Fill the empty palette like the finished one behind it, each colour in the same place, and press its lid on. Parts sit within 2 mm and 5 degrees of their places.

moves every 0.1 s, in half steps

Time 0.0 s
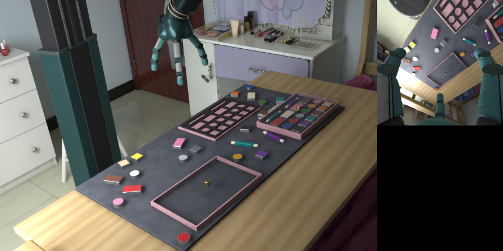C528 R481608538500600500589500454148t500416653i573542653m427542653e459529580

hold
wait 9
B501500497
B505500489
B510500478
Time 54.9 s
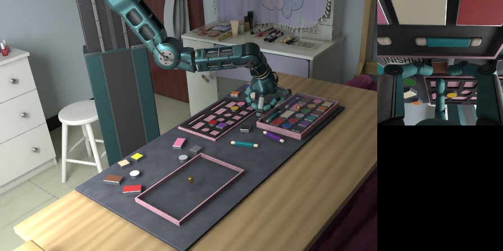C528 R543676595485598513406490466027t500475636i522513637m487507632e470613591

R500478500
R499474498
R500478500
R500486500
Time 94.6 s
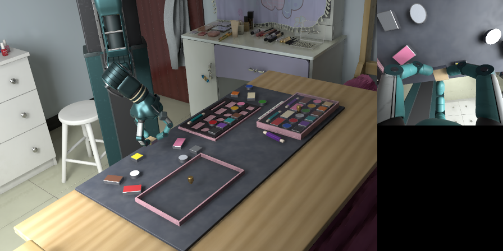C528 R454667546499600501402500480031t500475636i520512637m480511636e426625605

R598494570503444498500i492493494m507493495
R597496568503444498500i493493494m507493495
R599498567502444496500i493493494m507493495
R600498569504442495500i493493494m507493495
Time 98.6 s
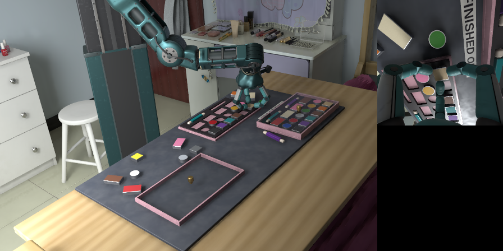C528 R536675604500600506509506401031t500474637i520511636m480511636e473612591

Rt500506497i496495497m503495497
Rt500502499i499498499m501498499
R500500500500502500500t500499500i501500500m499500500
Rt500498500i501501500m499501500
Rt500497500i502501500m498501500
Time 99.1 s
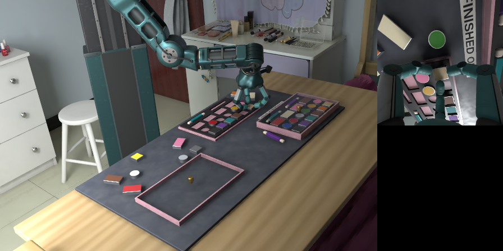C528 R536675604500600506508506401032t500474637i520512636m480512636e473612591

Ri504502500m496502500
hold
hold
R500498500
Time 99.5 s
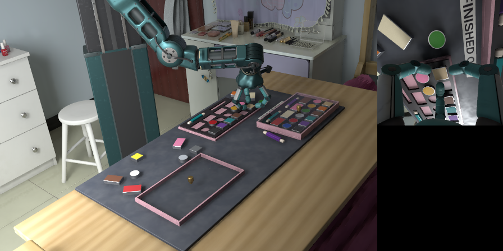C528 R536675604500600506508506401039t500471637i524514636m476514636e473612591

R500490500
R498482501t500499500i502501501m498501501
R501476509500502500500t500497500i504502501m496502501
R503472522498504501500i503502500
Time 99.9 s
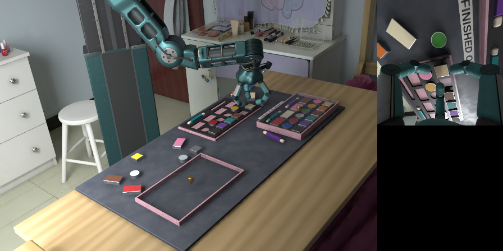C528 R536671606500600506507506400044t500470637i526515637m474515637e472612592

R506472546496510501500
R511478569496518501500
R515488586496524501500
R514500591493524500500
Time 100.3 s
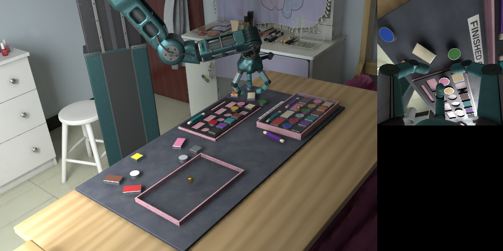C528 R539667621500600502493502400047t500469637i527516636m473516637e472612598

R512510578494520499500
R509518558497514499500
R506520534
R502520518
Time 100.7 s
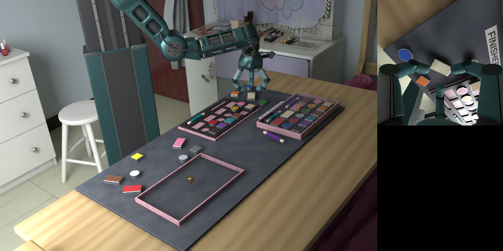C528 R541671632499600500484499401047t500469637i527516636m473516637e473611605

hold
R500504500
hold
hold
hold
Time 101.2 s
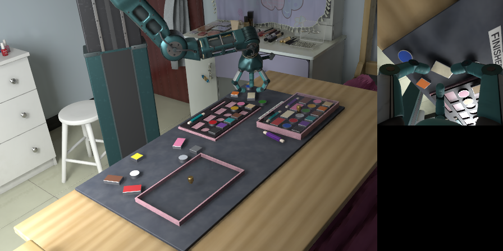C528 R541672633500600500484500401047t500469637i527516636m473516637e473611605

R500514500
R498528501t500501500i498499500m503498500
R500526500t500507500i493496500m505497500
R500518500t500510500i494497500
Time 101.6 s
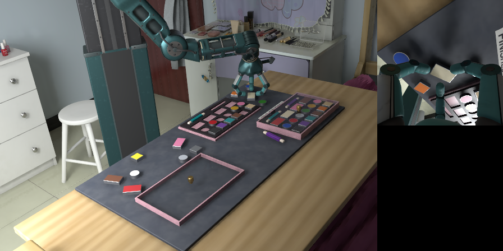C528 R541677633500600500484500401042t500471637i525515637m475514637e474611605

R500510500t500505500m505497500
R500502500500498500500t500503500i496498500m505497500
Rt500498499i498499499m502499498
Rt500501498i495497497m504498496
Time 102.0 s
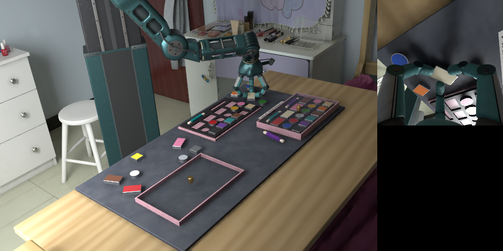C528 R541678633500600500485500401033t500476636i522513637m478513637e474611605

Rt500502498i494496496m506497496
Ri493496496m506496496
Rt500502499m507496496
hold
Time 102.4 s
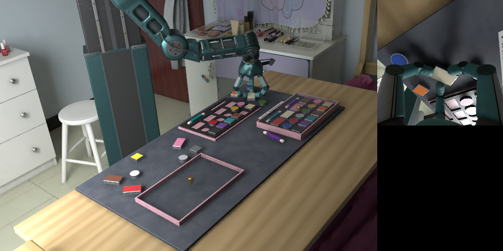C528 R541678633500600500485500401033t500477635i522512637m478513636e474611605

hold
Ri492496495m508496496
R500494500
R500486500t500502499
R500478500m508495495
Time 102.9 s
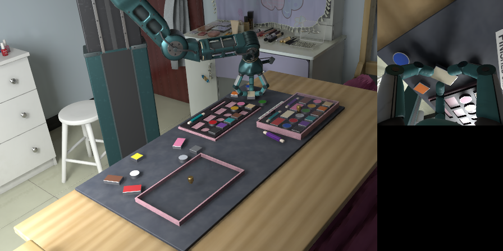C528 R541676633500600500485500401033t500477635i522512637m478513636e474611605

R500474500i492495495
R500478500
R500486500t500503499i491495495m509495495
hold
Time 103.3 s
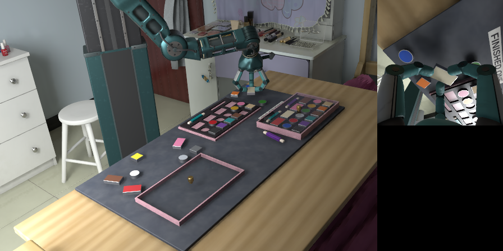C528 R541672633500600500485500401032t500477635i522512637m478513636e473611605

hold
Rt500503498
Ri491495494
R497498499t500501499m510495494
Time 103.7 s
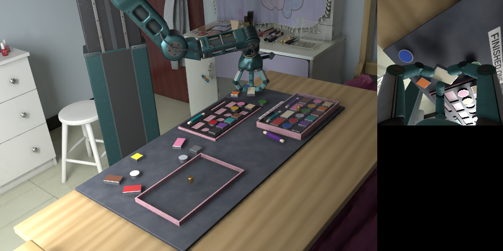C528 R541672633500600500485500401031t500479634i522512637m478513636e473611605

R489490490500504500500m510495494
R479484478500508500500m510495494
R461484461500514500500i490495494m510495494
R444488446499524498500i490495494m510495494
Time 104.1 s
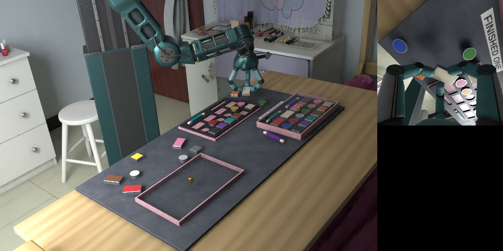C528 R534669627500600500477500403031t500479634i522512637m478513636e467615602

R430492433499532498500i490495494m510495494
R425494425500536500500i490496494m510495494
R421498423500536500500t500500501i490496494m510495494
R421504423500536500500i490496494m510495494
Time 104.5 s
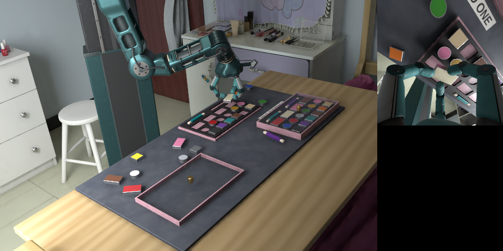C528 R518668610501600500451501413031t500479634i522512637m478513636e446623597

R426508426498534501500t500501500i491495495m509495495
R432512432498530501500t500501499
R443516442498522501500
R456518455497514499500
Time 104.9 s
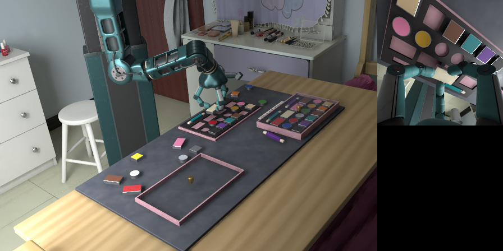C528 R505670597501600500436501423031t500479634i522512637m478513636e429625597

R471520471497508499500
R486518485
R496512493
R499508498
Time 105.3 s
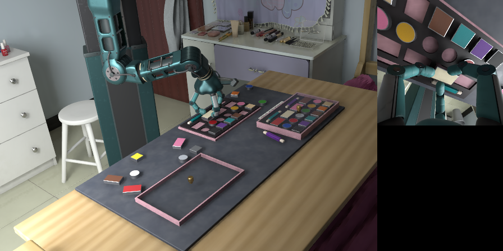C528 R501674593502600499433500426031t500479634i522512637m478513636e425625598

hold
hold
hold
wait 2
R501500502500500507500
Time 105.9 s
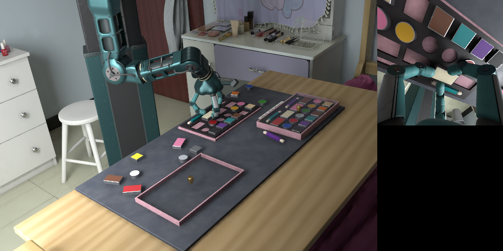C528 R501674593501600499433500426031t500479634i522512637m478513636e425625598

R502500503499498513500
R501500502498498508500
R500502500
R500504500
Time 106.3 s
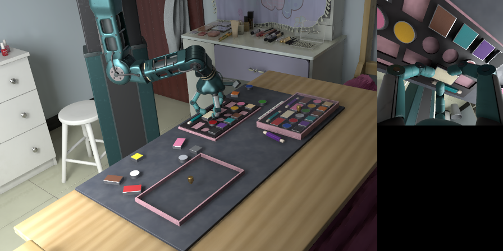C528 R501675593496600498434496425031t500479634i522512637m478513636e428625597

R500506500i491495494
R500504500
hold
hold
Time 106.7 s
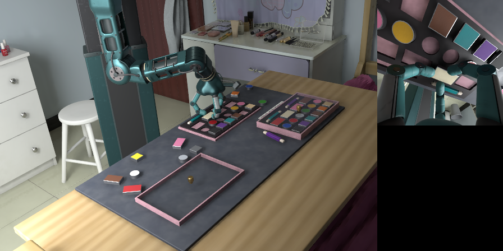C528 R501675593496600498434496425031t500479634i522512636m478513636e428625597

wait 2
R500500500i495497498m505497498
R500502500t500499500i499500500m501500500
Ri501500500m499500500
Rt500498500i502501500m498501500
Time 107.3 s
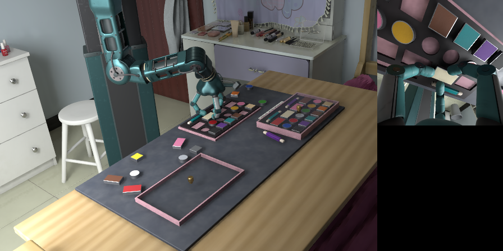C528 R501676593496600498434496425032t500479634i522512637m478513637e428625597

Rt500497500i503502500m497502500
Rt500496501i502501500m498501500
Rt500496502
hold
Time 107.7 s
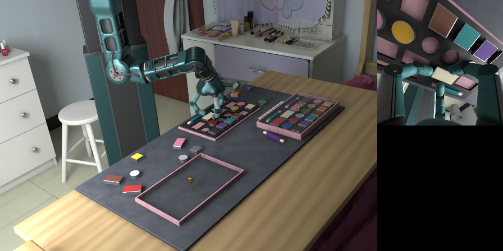C528 R501676593496600498434496425038t500475635i524514637m476514637e428625597

R500492500
R499484498t500498500i502501500m499501500
R493478485500502500500t500495500i504502500m497502500
R483478470500506500500
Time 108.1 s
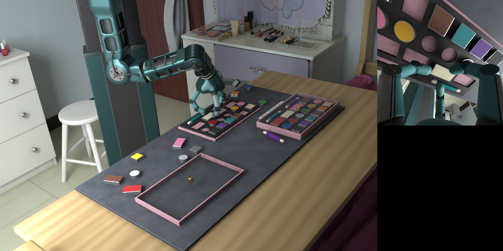C528 R500673592496600498433496425042t500471636i526515637m474515637e428625597

R469482449499512498500
R455484427499516496500
R447486411500522493500
R442490404498526494500
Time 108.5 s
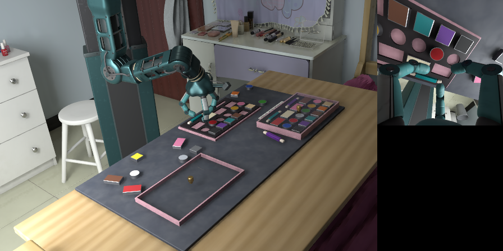C528 R491669577499600499425499434047t500469636i528516637m472516637e423625600

R442492399499528496500
R441494398501528494500
R442494397500528493500
R441496398499528496500
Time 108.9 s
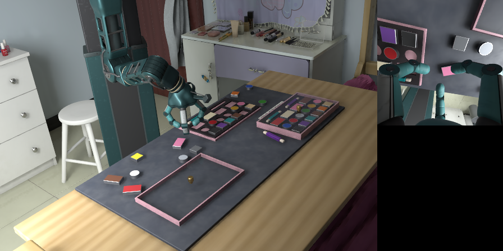C528 R478667555505600500412504452047t500469636i528516637m472516637e425625601

R441498398501528494500
R440500396501528494500
R440500396501528494500
R441500398502526496500
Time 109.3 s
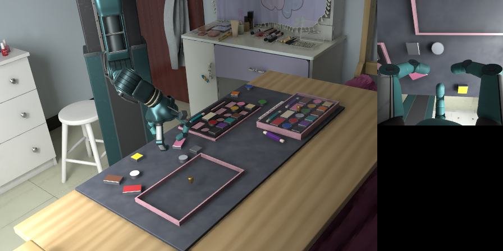C528 R465667533510600500405509472047t500469636i528516637m472516637e428625591

R441502398502526496500
R441504398502526496500
R443506401501522494500
R446508406502520496500
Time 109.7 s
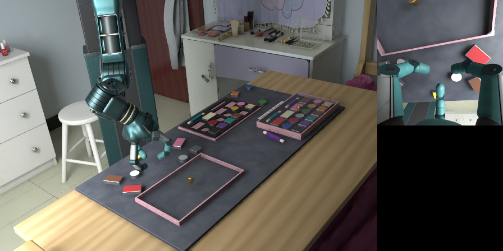C528 R452668511514599500402514490047t500469636i528516637m472516637e427622574

R454510422501516497500
R465512439499510498500
R477514460500504500500
R488514477
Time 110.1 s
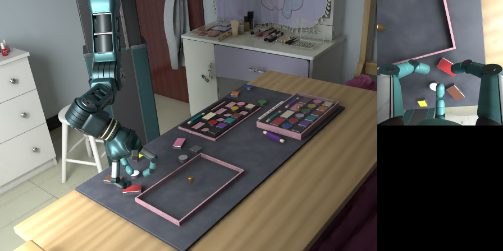C528 R444671497516599501401516499047t500469636i528516637m472516637e423618562

R493508490
hold
hold
hold
hold
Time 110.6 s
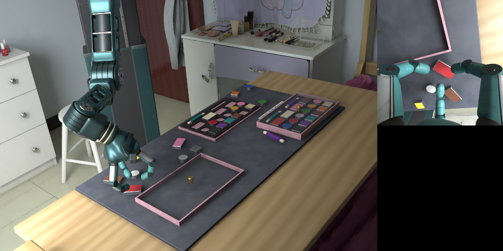C528 R443672495516599500401516499047t500469636i528516637m472516637e423617561

R500514500
R500526500t500501501i498499500m503498500
R500526500t500507501i493496500m508496500
R500520500t500501500i499500499m501499499
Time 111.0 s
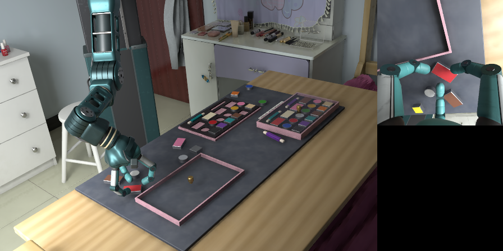C528 R443676496516599500401516499042t500471637i526515637m475514637e423617561

Rt500503498i495497497m505497497
R500502500t500504500i496498500m504498500
R500500500
Rt500503501i501501501m499501501
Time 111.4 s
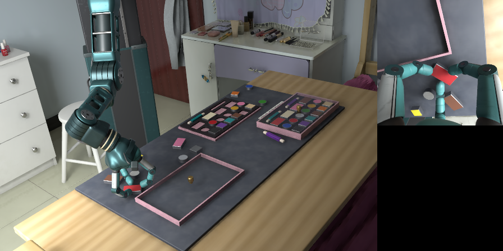C528 R443677495516599500401516498034t500476637i522513637m479512637e423617560

Rt500499499i499499499m501499499
Rt500501498i495497497m504497497
Rt500504498i492495496m508495496
Rt500506497i490494494m510494494
Rt500504498
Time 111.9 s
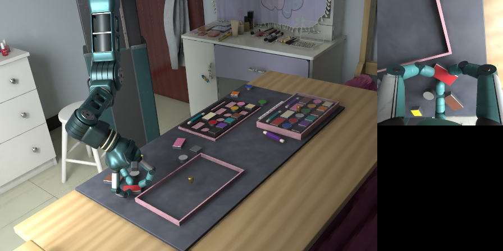C528 R443677495516599500401516499031t500480634i522513637m479512636e423617560

hold
R500494500
R500486500
R500478500
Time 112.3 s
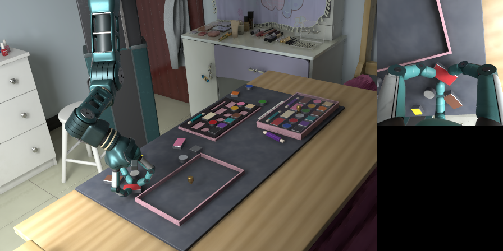C528 R443676495516599500401516498030t500481633i522513637m479512636e423617561

R500474500
R500478500
R500486500
hold
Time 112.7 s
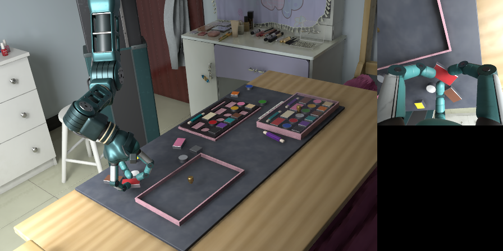C528 R443671495516599500401516498030t500482633i522513637m479512636e423617561

R500498500
hold
hold
R508492512500498500500
R517486530500494500500
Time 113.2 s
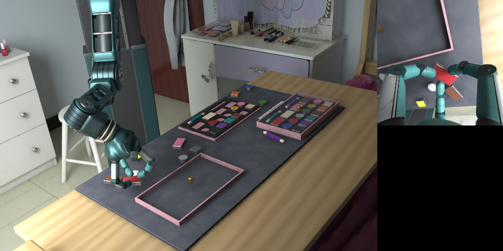C528 R444670497516599500401516497030t500482633i522513637m479512636e423617562

R529486552500488500500
R541488574500480500500
R548490588498474501500
R553494597501470502500
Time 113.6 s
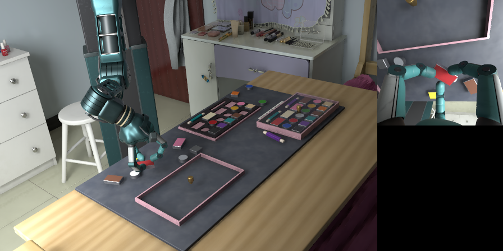C528 R453667514515599502403515481030t500482633i522513637m479512636e427622573

R555496600501468502500
R554498598502468499500
R553500599502468499500
R553500599502468499500
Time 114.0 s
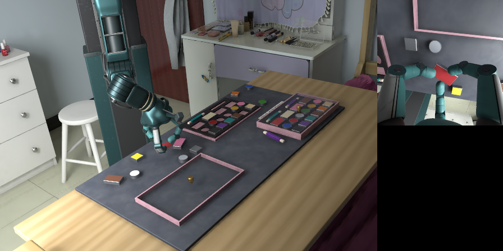C528 R465667536513599506410514458030t500482633i522513637m479512636e429625587

R554502598502468499500
R554504598502468499500
R554504598502468499500
R554506598503470498500
